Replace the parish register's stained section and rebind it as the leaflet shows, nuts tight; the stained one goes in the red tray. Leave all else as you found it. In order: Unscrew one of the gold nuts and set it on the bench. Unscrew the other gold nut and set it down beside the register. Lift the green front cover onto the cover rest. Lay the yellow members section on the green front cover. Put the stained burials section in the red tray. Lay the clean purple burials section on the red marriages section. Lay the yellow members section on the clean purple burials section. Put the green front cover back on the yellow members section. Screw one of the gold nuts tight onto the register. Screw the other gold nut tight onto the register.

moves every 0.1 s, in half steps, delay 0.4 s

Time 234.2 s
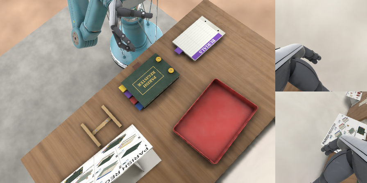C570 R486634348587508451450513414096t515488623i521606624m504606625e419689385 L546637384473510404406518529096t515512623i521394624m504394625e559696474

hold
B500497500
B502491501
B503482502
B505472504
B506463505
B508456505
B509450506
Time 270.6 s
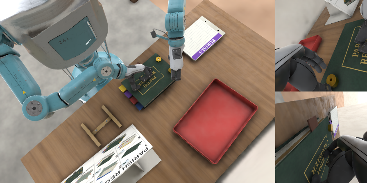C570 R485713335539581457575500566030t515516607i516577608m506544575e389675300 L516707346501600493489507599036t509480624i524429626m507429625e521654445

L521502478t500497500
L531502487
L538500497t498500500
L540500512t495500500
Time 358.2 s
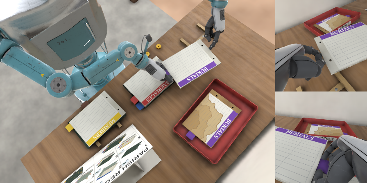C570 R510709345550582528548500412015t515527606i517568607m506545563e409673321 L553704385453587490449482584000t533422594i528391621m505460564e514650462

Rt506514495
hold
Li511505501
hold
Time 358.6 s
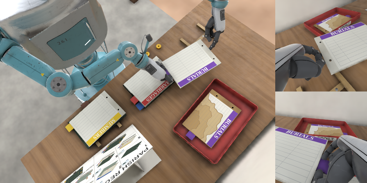C570 R510709345550582528548500412015t515527606i517568607m506545563e409673321 L553704386453587489449482584000t533422594i528392622m505460564e514650462

hold
R494496500 L468500485499508503500
R476496489502494499500 L448500479499504503500
R457496475502490499500t503514495e462494446 L422498470499502503500
R445498467500486500500e449490435 L405498464499500503500
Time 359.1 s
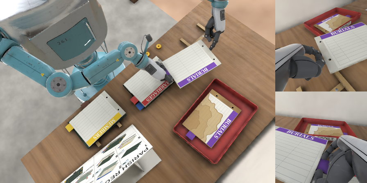C570 R510709345550582527548500412015t515527606i517568607m506545563e409673321 L553704386453587489449482584000t533422594i529390621m505460564e514650462

R436498462500484500500e437496433 L395500462499498503500
R432498461503484501500e431500438 L390500460499498503500i511507501
R431496460503484501500e427498444 L390498460499498503500
R432496461502484499500e424494449 L390498460500498504500
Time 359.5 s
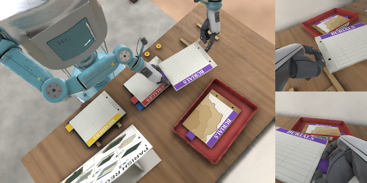C570 R504709341549582529550501413015t515527606i517568607m506545563e404673314 L546704383453587488446482582000t533422594i529389621m505460564e513650466

R435498464502484499500e425492456 L394500460500498504500i510506501
R443498468501486502500e431490464 L402500463499498503500
R456498477501488502500e449490476 L420498469499502503500
R471496488500490500500 L441498477499504503500
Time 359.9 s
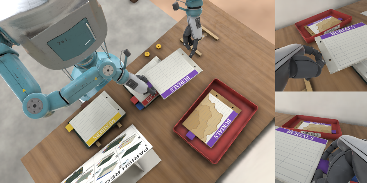C570 R489709331546582534558501418015t515527606i517568607m506545563e388673300 L527704376454587484438482577000t533422594i529390621m505460564e510651471

R489498500 L463500485
hold
hold
R507496512 L486500493
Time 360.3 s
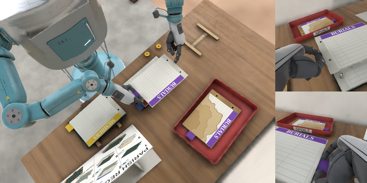C570 R475709322543582537564502423015t515527606i517568607m506545563e372671292 L510704370455587481433481572000t533422594i529391622m505460564e510651470

R505496513 L484500494i510505500
R496498526 L474504506496510502500
R487502540500498500500 L467508520
R482508545 L464512524497512503500i510506501
R484510539500498500500 L467514520
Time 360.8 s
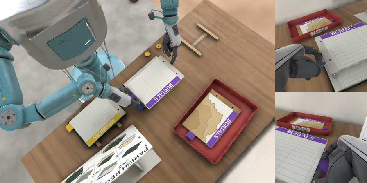C570 R473709321542582538565502424015t515527606i517568607m506545563e370671291 L507704369455587481432480571000t533422594i529391622m505460564e511651469

R495506528 L475510508
Li509506501
hold
hold
